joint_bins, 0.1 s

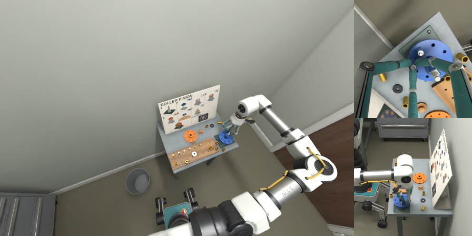R joints -34 102 46 93 -82 90 73, 503 -472 876, 0 0 -100, -48 88 0, 10, tips 0 -10 200, 9 6 200, -11 6 199. Torso joints 218. Base. Camera 194 -27 1723, 50 -12 -86, -24 -97 -1

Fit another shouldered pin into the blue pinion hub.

130 129 129 127 129 131 126 20 128 128 128 128 128 128 128 128 128 128 128 128 128
